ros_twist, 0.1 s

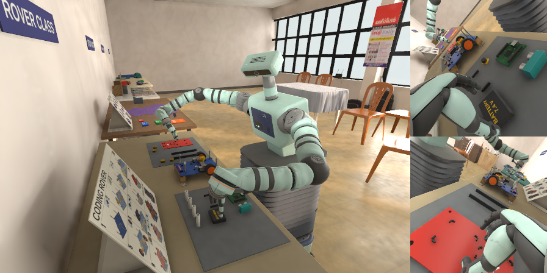R 523 -410 37, -31 0 -95, -2 100 0, 39, tips 13 4 97, 13 74 97, 5 37 63. L 545 345 46, 0 0 -100, 6 100 0, 69, tips 13 1 104, 20 -81 105, 5 -80 105. Base. Camera 793 930 560, -31 -88 -35, -94 34 -1

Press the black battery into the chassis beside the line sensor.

right_twist: {linear: {x: 0.000, y: 0.000, z: 0.000}, angular: {x: 0.00, y: 0.00, z: 0.00}}
right_gripper: {position: 0.038}
right_thumb: {thumb_x: 0.000, thumb_y: 0.000, thumb_z: 0.000}
right_index: {index_x: 0.000, index_y: 0.000, index_z: 0.000}
right_middle: {middle_x: 0.000, middle_y: 0.000, middle_z: 0.000}
left_twist: {linear: {x: 0.001, y: 0.001, z: -0.023}, angular: {x: 0.00, y: 0.00, z: 0.00}}
left_gripper: {position: 0.070}
left_thumb: {thumb_x: 0.000, thumb_y: 0.000, thumb_z: 0.000}
left_index: {index_x: 0.000, index_y: 0.000, index_z: 0.000}
left_middle: {middle_x: 0.000, middle_y: 0.000, middle_z: 0.000}
cmd_vel: {linear: {x: 0.000, y: 0.000}, angular: {z: 0.00}}
